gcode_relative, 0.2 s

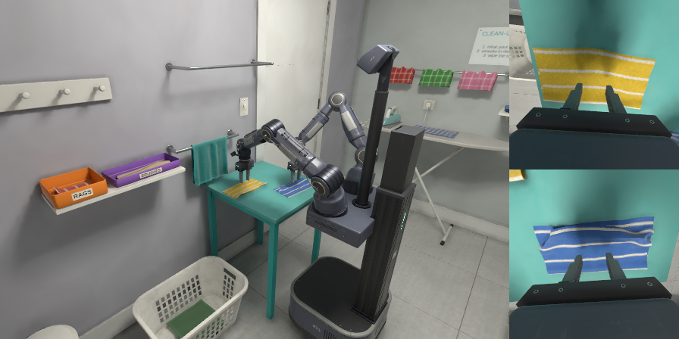R 409 -71 56, 0 0 -100, -9 -100 0, 44. L 623 147 56, 0 0 -100, 1 -100 0, 44. Base. Camera -467 1231 796, 62 -67 -40, -73 -68 1

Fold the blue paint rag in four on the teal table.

T1 G91 G1 X-0.3 Y-0.3 Z-4.3
T2 G91 G1 X0.0 Y0.2 Z-4.4
